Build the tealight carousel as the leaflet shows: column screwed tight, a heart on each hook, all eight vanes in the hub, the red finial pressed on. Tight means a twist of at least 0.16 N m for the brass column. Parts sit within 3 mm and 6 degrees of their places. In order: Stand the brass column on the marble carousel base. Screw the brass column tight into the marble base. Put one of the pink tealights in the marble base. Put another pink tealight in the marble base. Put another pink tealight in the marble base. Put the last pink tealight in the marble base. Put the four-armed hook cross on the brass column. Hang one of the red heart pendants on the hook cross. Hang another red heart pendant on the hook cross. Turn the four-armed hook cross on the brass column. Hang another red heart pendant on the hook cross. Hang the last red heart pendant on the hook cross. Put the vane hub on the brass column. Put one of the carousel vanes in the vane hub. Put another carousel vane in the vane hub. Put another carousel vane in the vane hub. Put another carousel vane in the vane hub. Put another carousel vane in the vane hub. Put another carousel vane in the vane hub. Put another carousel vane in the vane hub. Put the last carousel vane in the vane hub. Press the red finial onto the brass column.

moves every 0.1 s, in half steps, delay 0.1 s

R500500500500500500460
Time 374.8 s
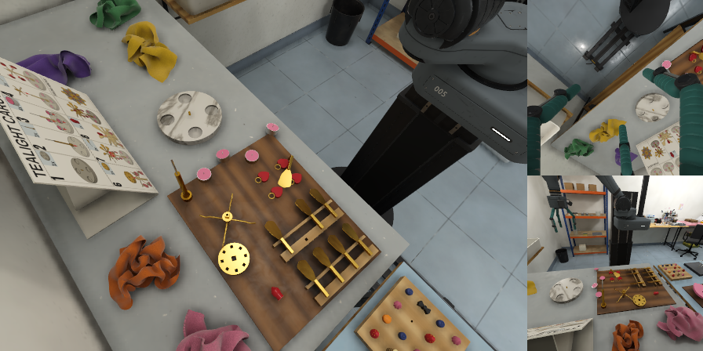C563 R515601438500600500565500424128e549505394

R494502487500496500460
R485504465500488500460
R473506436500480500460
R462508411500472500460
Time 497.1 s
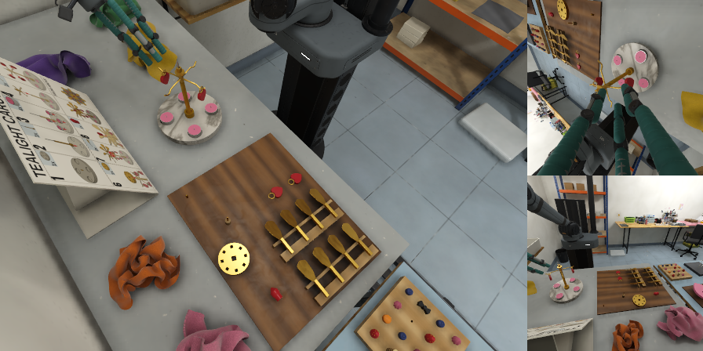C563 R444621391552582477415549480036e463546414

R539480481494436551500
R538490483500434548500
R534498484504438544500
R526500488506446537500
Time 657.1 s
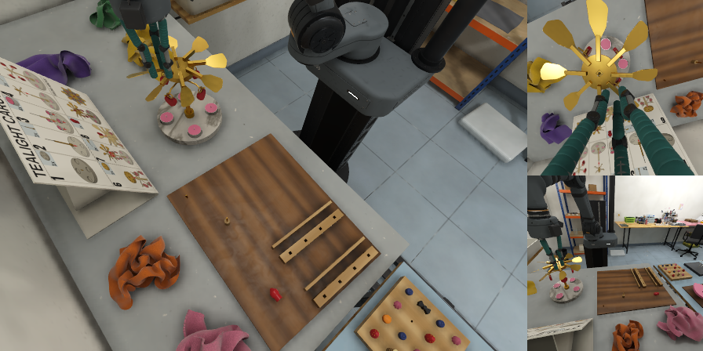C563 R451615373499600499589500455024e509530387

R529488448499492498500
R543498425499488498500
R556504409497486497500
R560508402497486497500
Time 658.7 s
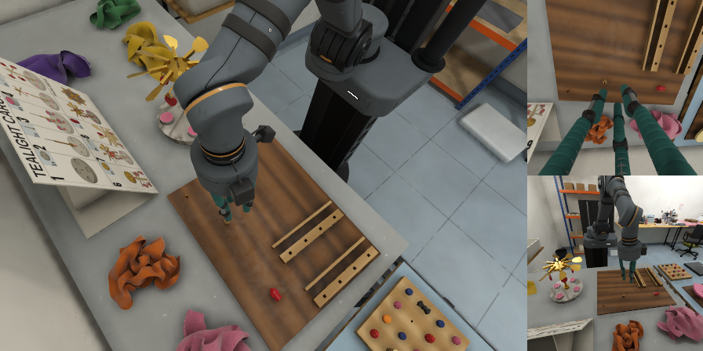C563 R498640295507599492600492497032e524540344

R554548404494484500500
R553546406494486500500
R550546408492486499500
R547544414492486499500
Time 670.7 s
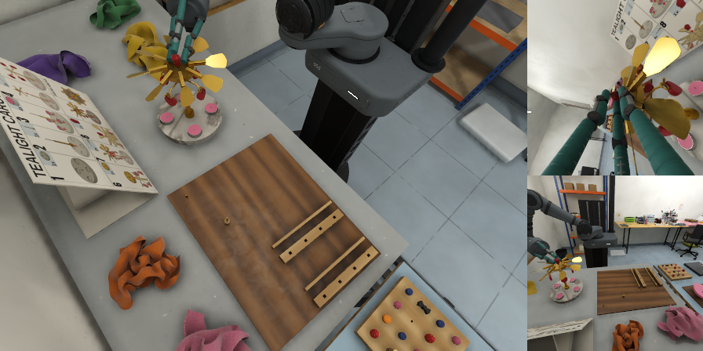C563 R458618387494511401414550511022e484557444

hold
hold
R501498504
R503492524
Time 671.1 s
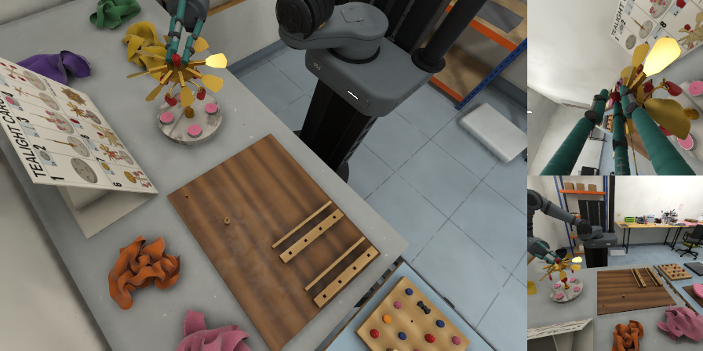C563 R458618387494511401414550511028e484557444

R504484541
R504474547497500500500
R501464544
R502452538
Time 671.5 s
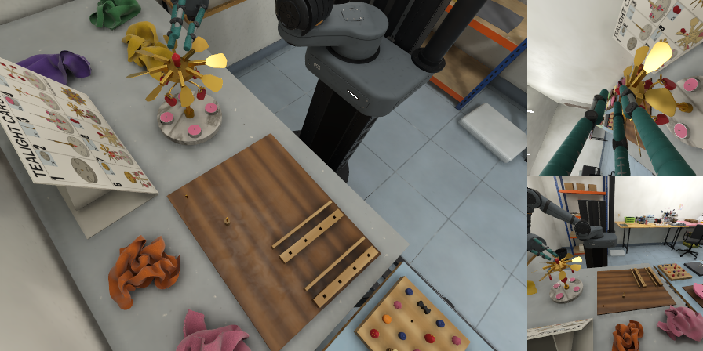C563 R459613396494510401414550511028e486555448

R502446533
R503456524
R500470516
R498486507
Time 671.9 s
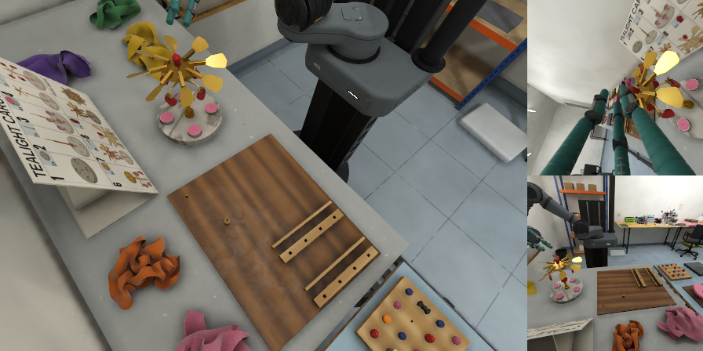C563 R459603403494511401414550511028e491549450

hold
hold
hold
hold
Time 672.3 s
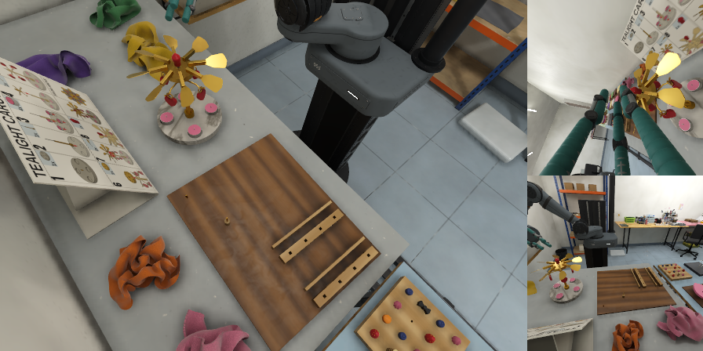C563 R459602403494510401414550511028e491549450

hold
hold
hold
hold
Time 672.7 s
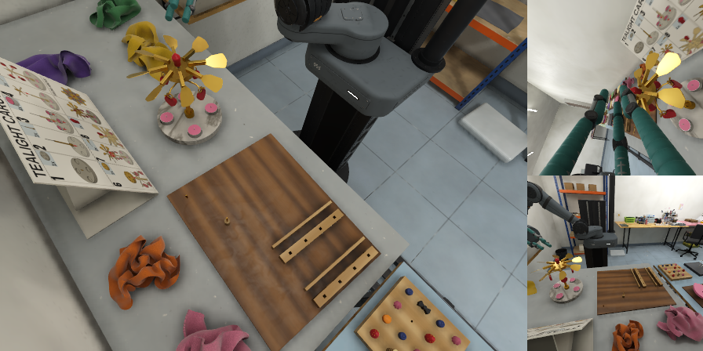C563 R459602403494510401414550510028e491549450

hold
hold
hold
hold
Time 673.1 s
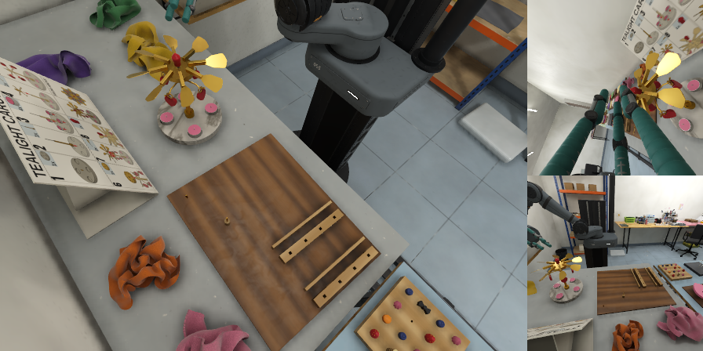C563 R459602403494510401414550510028e491549450

done
